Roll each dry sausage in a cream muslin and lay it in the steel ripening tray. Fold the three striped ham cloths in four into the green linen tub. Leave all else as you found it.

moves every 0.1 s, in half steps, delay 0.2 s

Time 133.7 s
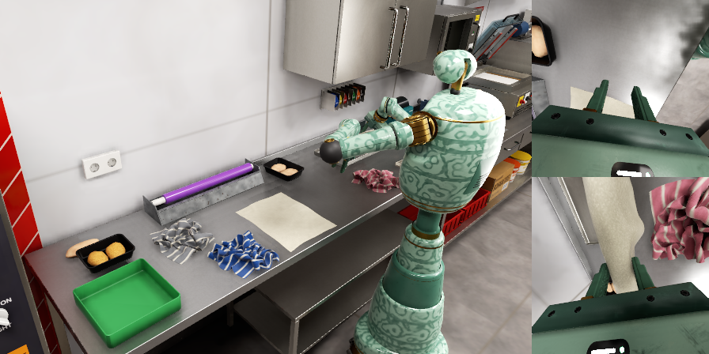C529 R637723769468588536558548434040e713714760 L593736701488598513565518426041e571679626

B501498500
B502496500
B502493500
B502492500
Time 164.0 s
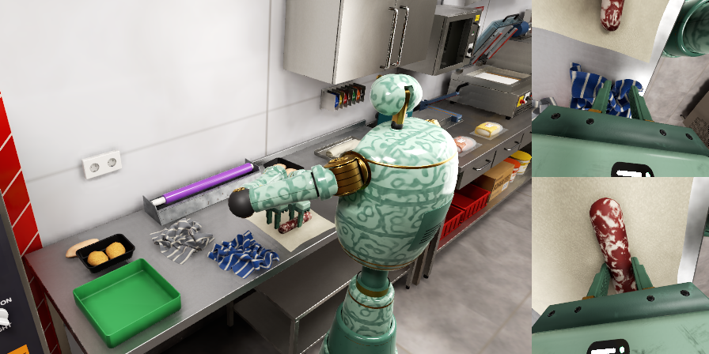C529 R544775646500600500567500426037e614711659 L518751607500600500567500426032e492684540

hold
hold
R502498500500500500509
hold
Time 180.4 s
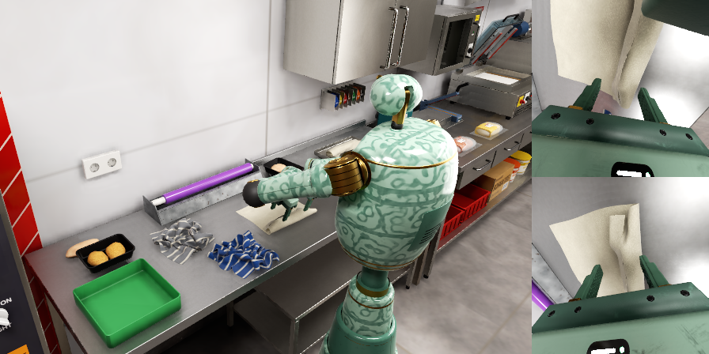C529 R549761664479595523563532429066e629707675 L525761642480595523564531429066e502692568

R504504493
R503502496
L502500500
hold
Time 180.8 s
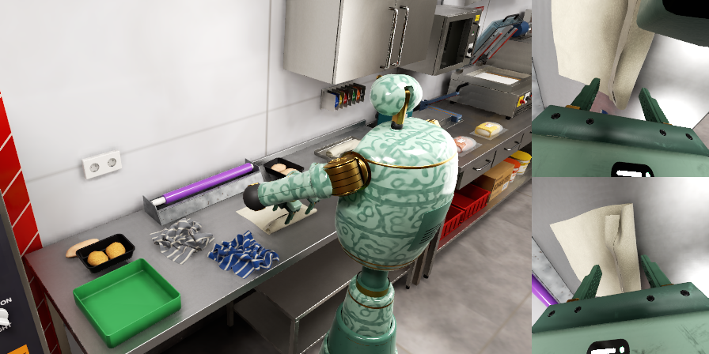C529 R550763661475593528562538431070e630709674 L527763641475593528562537431070e502694566

R500502500500500500503 L500502500502500500503
R498512502505500503500 L498514502505500505500
R495524503509498506500 L495526505508500510500
R492530507509498508500 L494530507508500510500
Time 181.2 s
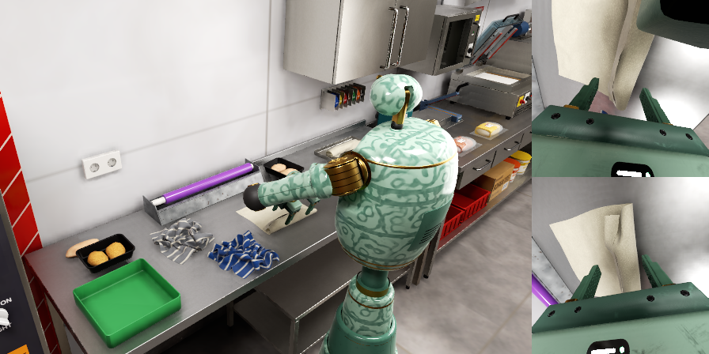C529 R550763662475592528562538431073e630709674 L527763641475593529562538431073e502694566

R492528511507500508500 L492526509507500508500
R492524509 L492522509505500503500
R494520507502500502497 L492520509504500501497
R495514503 L495514503
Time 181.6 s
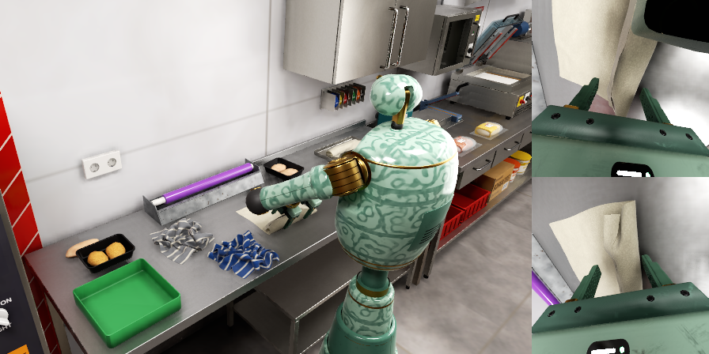C529 R549769663470590533560544434073e631711672 L526769642470590533560544433073e505698566

R500508502502500500497 L500508502500500500497
R503504496 L503504496
R505502495500500500497 L505504495500500500497
R506502493 L506504493
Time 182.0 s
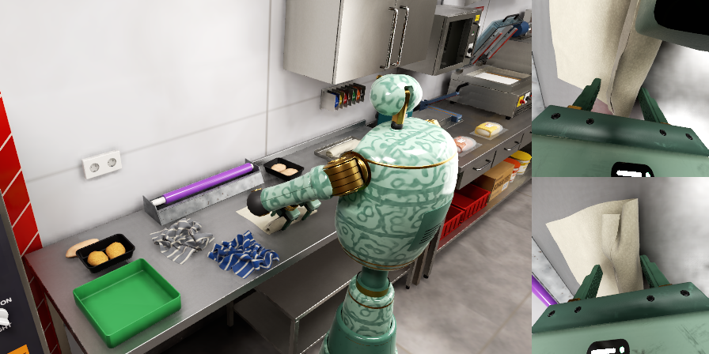C529 R548772664470589534560546434067e631712671 L525772643470589534560545434067e505699566

R506504493500500500497 L506504493500500500497
R505502495
R502500498500500500497 L502500498500502500497
hold
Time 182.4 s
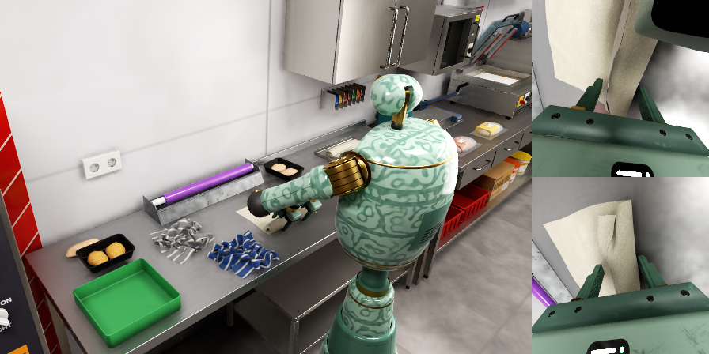C529 R549773663470589534560546434061e631712671 L526773642470589534560546434061e506700566

R500500500500500500497 L500498498500500500497
hold
R500500498500500500497 L500498500500500500497
hold
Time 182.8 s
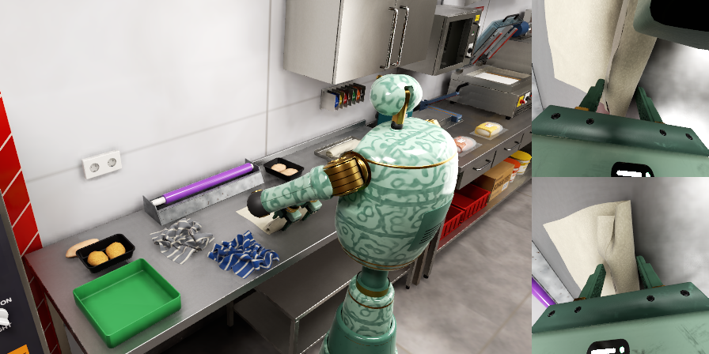C529 R549773663470589534560546434055e631712671 L526773642470589534560545434055e506700565

R502498500500500500497 L502500500500500500497
hold
R500498500500500500497 L500500500500500502497
R500500500
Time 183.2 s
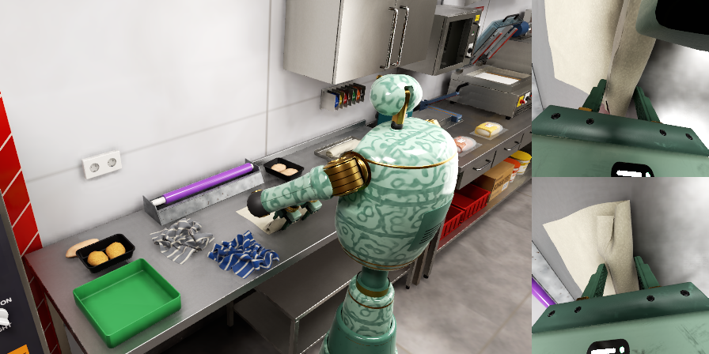C529 R549773663470589534560545434049e631712671 L526773642470589534560545434049e506700565

R500500500500500500497 L500500498500500500497
hold
R500500498500500500497 L500498498500500500497
hold
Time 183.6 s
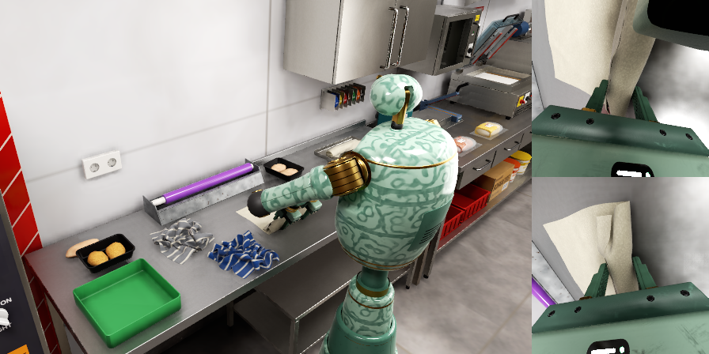C529 R549773663470589534560545434043e631712671 L526773642469589534559546434043e506700566

R500500498500500500497 L500500500500500500497
hold
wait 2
R502500498491500492500 L502498500493498492500
R505500497484500487500 L504498499485498485500
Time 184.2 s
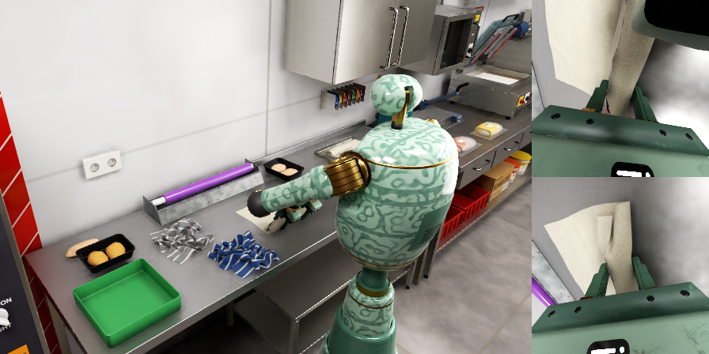C529 R549773663470589534560546434042e631712671 L526773642469589534559546434042e506700565

R505500495481500484500 L504498499481500482500
R506500491481498484500 L505496495481500482500
R508500489481498482500 L508496493483498484500
R509500488481500482500 L508496491483498484500
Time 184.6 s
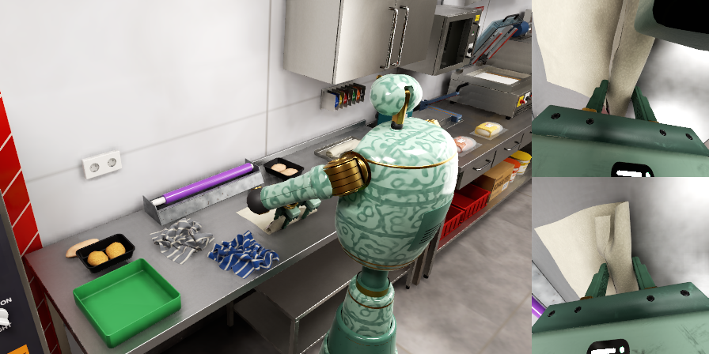C529 R550772662478594525563534430042e630711671 L527773642478594524563533429042e505698567

R511500486481500482500 L510496490483500482500
R511500486481500484500 L510496490483500482500
R513500484479498483500 L511496488481498484500
R513500484481498484500 L513496488481498484500
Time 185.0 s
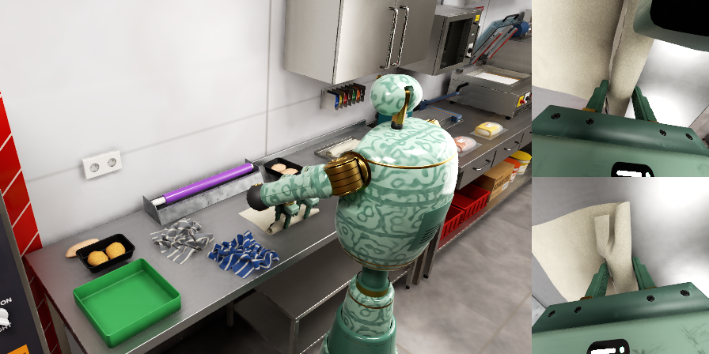C529 R551772660489599512566516426042e627709671 L529772639490599512566516426042e505696570

R514500482481500482500 L513496488483500484500
R514500482481500482497 L513496486483500484497
R514498482481498484500 L513498486483498484500
R514498482481498484500 L513498486481498482500
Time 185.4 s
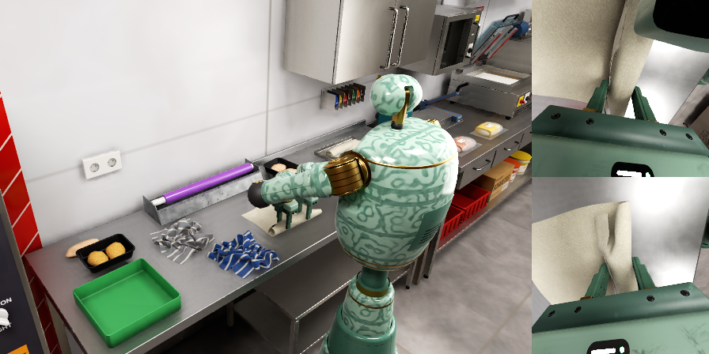C529 R554772658500600501567501425042e624708671 L531772637500600500567500425042e506695572

R513498484481500484500 L513498486481498482497
R513498484481500484497 L513496488483498484500
R513500484481498484500 L511498488483500484500
R513500486481498484500 L511498488483500484500
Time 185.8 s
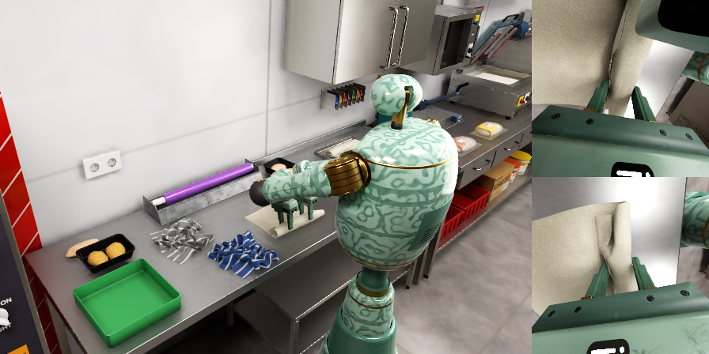C529 R557772654513598486565481427041e621707670 L534772634514598485565480427041e507695575

R511500488481500484500 L510498490483498484500
R511498488481500484500 L508498489481498484500
R508498489481498484497 L508498491481498484497
R508498491483498484500 L506500493481500484500
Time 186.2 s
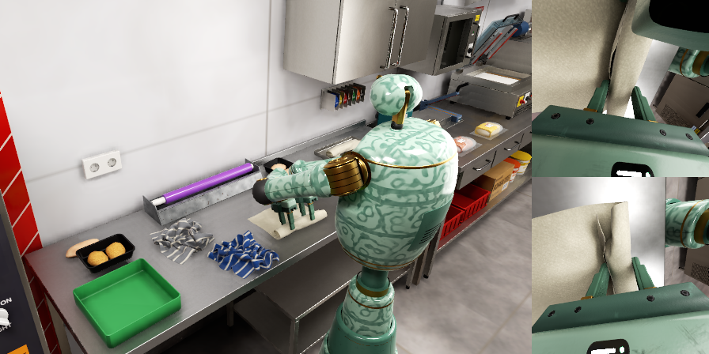C529 R559772652524593472562463430040e617706668 L536772631525593473562464431040e510695578

R506498493483498484500 L505500495482500486500
R503498495483500484500 L503498496482498486500
R503498496488500489500 L502498498489498492500
R500498498
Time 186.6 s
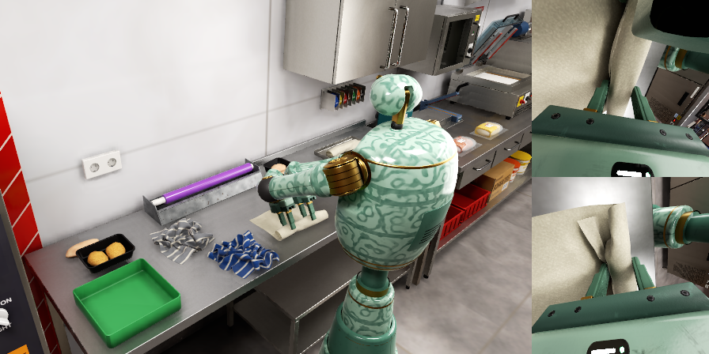C529 R560772650535585461557448437040e611704664 L538772630535585461557448436040e514696583

hold
hold
L500500500
L500500500500500500514
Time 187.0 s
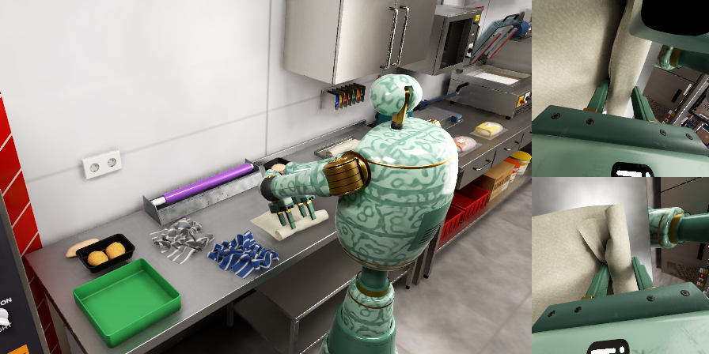C529 R560772650538583458555444438040e607703661 L538772630538583459555444438040e517697586

L500498498
L501496496498500502517
L501492494
L503492495500498502504
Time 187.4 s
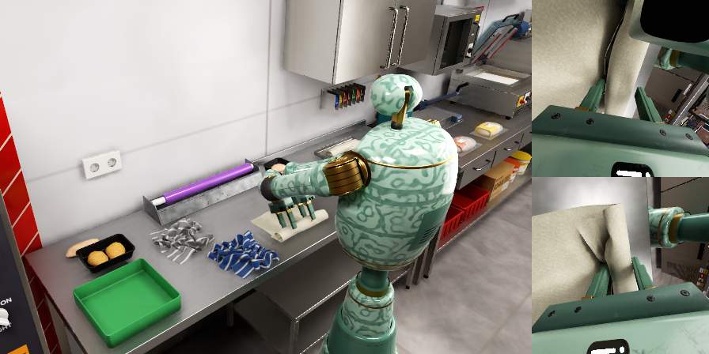C529 R560772650538583458555444438040e607703661 L538771629538583459555444438066e517697586

L503492496
L503494496500500500504
L500494500505500505500
L497494504510500510506
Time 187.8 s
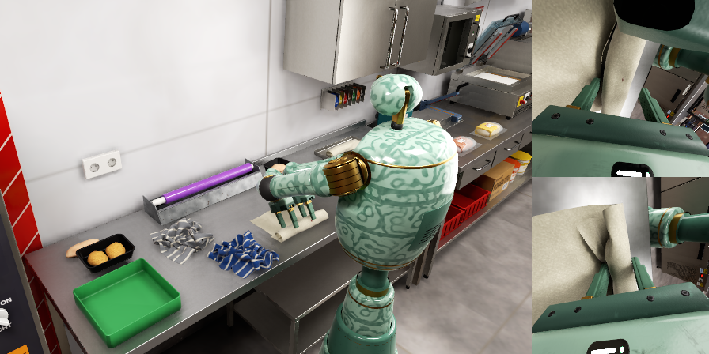C529 R560772650538583458555444438040e607703661 L538770629537583458556444439074e515696585

L495486505517500516500
L495480505523500519500e461476469
L495482503524500521500
L498488500524500521500
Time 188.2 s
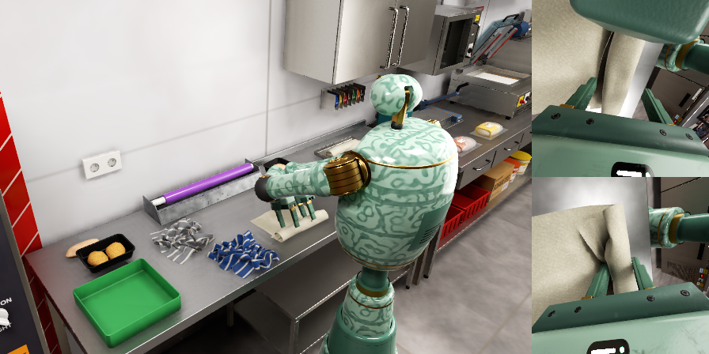C529 R560772650538583458555444438040e607703661 L537768630530589466560455434080e512695582

L500494500524500521500
L502500498524500521503
L503502496524500523500
L503502496524500523500
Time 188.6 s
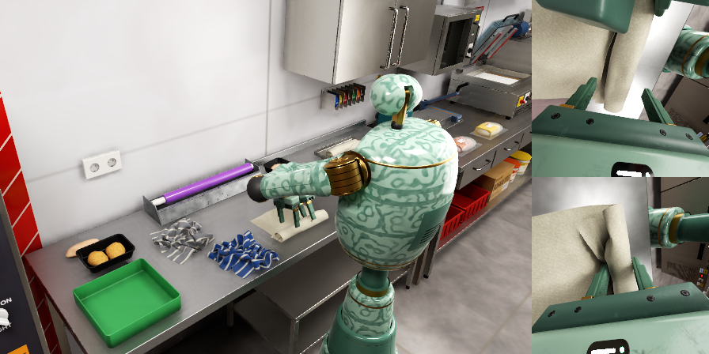C529 R560772650538583458555444438040e607703661 L537766630515597483566477428080e505691575

L500500498524500521500
L500500498524502521500
L500500498524500521500
L500500498524500523500
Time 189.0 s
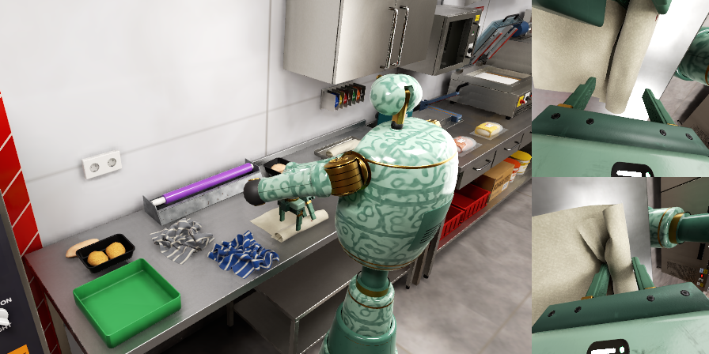C529 R560772650538583458555444438040e607703661 L537766630499600501568501426083e502691570

L500500498524500523500
L502500498524500521497
L502504498524500521500
L498508500524500523497
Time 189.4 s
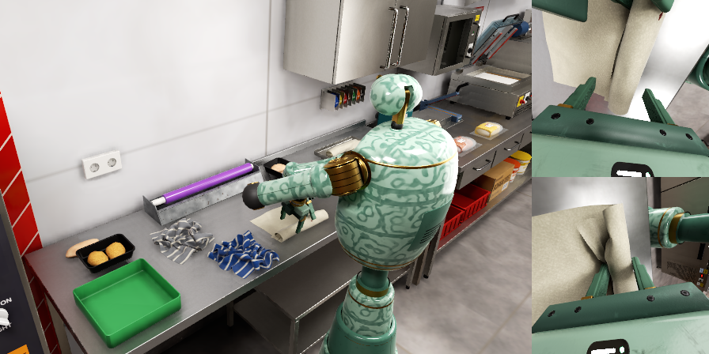C529 R560772650538583458555444438040e607703661 L537766630485598516566522428083e502693566

L495516503524500523500
L494520507524500521497
L494520507519502516500
L494514507512502511497
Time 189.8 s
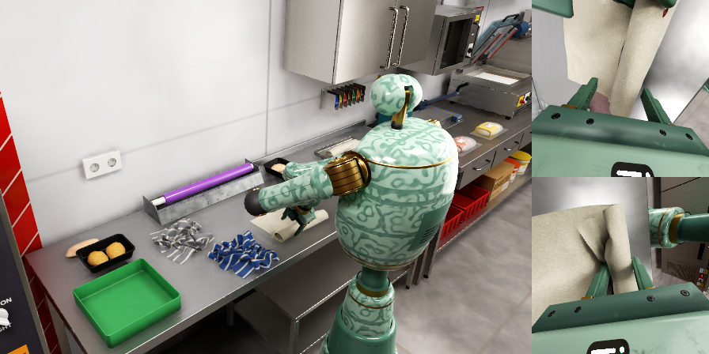C529 R560772650538583458555444438040e607703661 L537768630468588534560547435074e503698563

L498510502
L502506498502500502497
L505504495
L506506493500500500497
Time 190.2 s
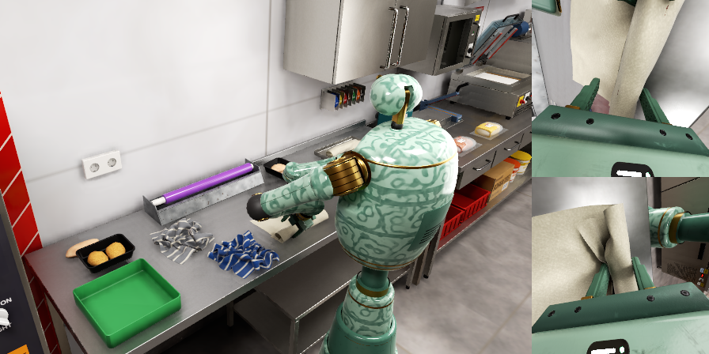C529 R560772650538583458555444438040e607703661 L536771631463583541556555438071e505702562

hold
L505504497500500500497
hold
L502502498500500500497
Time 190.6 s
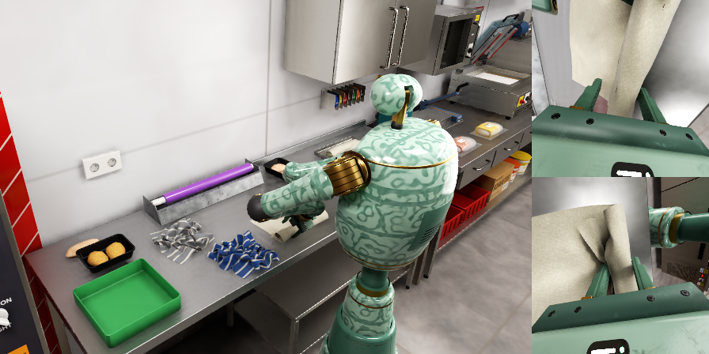C529 R560772650538583458555444438040e607703661 L536772630463583541556556438061e506702562

hold
L500502500500500500497
hold
L500500500500500500497
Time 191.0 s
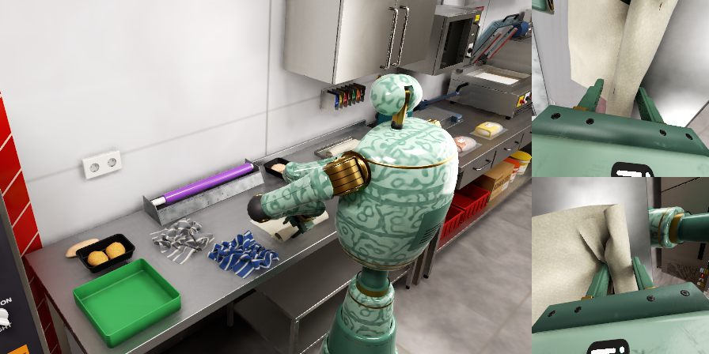C529 R560772650538583458555444438040e607703661 L537772630462583541556556439055e506703562

hold
L500498500500500500497
hold
L500498500500500500497
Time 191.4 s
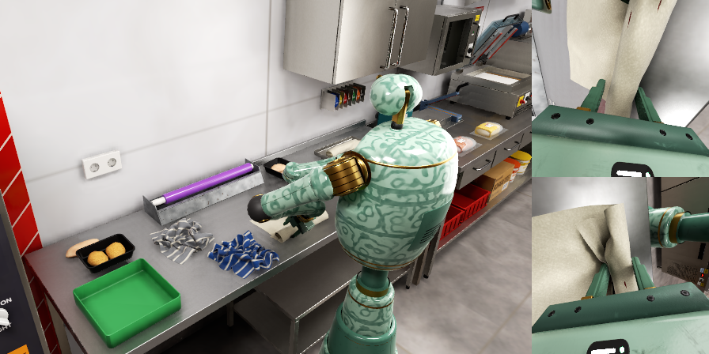C529 R560772650538583458555444438040e607703661 L537772630463583541556556438049e506703562

hold
L500498500500500500497
hold
L500500500502498500497
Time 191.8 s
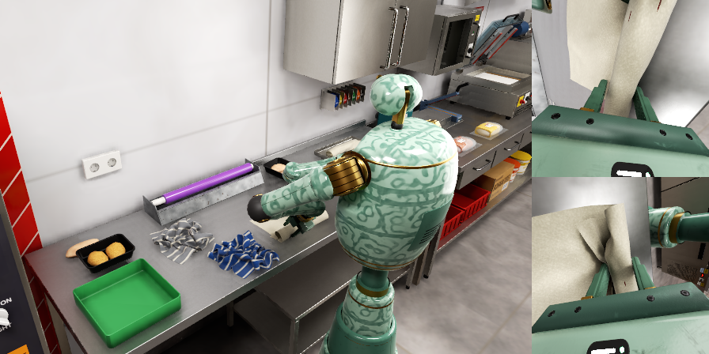C529 R560772650538583458555444438040e607703661 L537772630463583541556555438046e506703562

hold
L500498500500500500497
L500498502500500500500
hold
